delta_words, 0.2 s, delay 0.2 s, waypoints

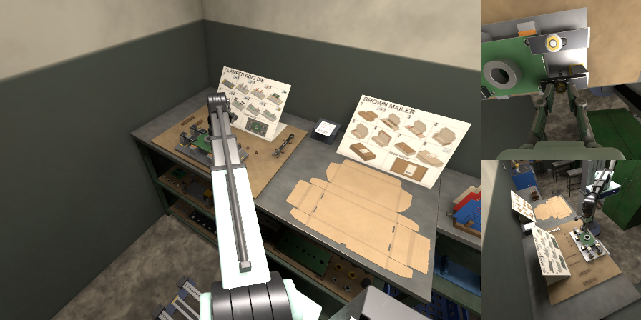R -88 664 763, 0 100 0, 76 0 -65, 24. Base. Camera 792, 0 70 72, 100 0 0

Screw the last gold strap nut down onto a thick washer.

R right 1 ccw 4 close 13
